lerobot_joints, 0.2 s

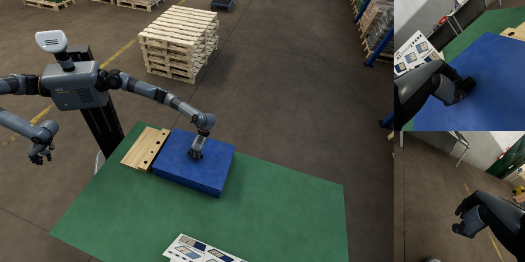R joints 119 58 -121 118 -89 86 -28, 423 -183 998, 0 0 -100, 20 -98 0, 22, tips 17 28 124, 25 66 125, 6 66 124, -14 66 121. L joints 17 66 12 62 90 -84 -58, 511 623 964, 0 -3 -100, -81 58 -2, 11, tips 17 -32 123, 25 -60 124, 6 -59 124, -14 -59 121. Torso joints 682. Base. Camera 1198 453 1985, -63 16 -76, 21 98 3
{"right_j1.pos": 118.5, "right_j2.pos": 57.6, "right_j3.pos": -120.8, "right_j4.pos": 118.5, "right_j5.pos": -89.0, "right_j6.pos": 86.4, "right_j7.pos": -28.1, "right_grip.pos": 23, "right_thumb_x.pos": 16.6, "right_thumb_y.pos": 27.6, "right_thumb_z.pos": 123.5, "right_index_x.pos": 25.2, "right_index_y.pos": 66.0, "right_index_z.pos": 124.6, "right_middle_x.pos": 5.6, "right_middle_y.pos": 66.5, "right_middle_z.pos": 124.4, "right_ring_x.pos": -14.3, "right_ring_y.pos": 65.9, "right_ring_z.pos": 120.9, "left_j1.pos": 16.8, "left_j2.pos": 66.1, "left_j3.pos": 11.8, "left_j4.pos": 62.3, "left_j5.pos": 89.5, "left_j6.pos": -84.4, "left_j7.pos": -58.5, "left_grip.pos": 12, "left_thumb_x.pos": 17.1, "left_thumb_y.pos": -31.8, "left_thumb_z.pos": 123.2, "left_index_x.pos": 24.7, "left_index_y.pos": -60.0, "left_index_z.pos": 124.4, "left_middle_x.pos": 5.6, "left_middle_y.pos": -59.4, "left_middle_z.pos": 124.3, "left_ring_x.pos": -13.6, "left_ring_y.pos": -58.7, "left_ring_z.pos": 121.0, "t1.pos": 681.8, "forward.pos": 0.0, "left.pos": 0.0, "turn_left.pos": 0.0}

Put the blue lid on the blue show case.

{"right_j1.pos": 118.6, "right_j2.pos": 57.8, "right_j3.pos": -120.8, "right_j4.pos": 118.7, "right_j5.pos": -89.1, "right_j6.pos": 86.4, "right_j7.pos": -28.0, "right_grip.pos": 23, "right_thumb_x.pos": 16.7, "right_thumb_y.pos": 27.3, "right_thumb_z.pos": 123.5, "right_index_x.pos": 25.2, "right_index_y.pos": 66.4, "right_index_z.pos": 124.5, "right_middle_x.pos": 5.6, "right_middle_y.pos": 66.5, "right_middle_z.pos": 124.4, "right_ring_x.pos": -14.3, "right_ring_y.pos": 66.0, "right_ring_z.pos": 120.9, "left_j1.pos": 16.6, "left_j2.pos": 66.1, "left_j3.pos": 12.0, "left_j4.pos": 62.6, "left_j5.pos": 89.5, "left_j6.pos": -84.4, "left_j7.pos": -58.4, "left_grip.pos": 0, "left_thumb_x.pos": 21.5, "left_thumb_y.pos": -68.8, "left_thumb_z.pos": 105.1, "left_index_x.pos": 22.7, "left_index_y.pos": -38.5, "left_index_z.pos": 115.0, "left_middle_x.pos": 5.6, "left_middle_y.pos": -44.4, "left_middle_z.pos": 116.3, "left_ring_x.pos": -13.7, "left_ring_y.pos": -53.4, "left_ring_z.pos": 119.2, "t1.pos": 682.0, "forward.pos": -0.1, "left.pos": 0.0, "turn_left.pos": 0.0}
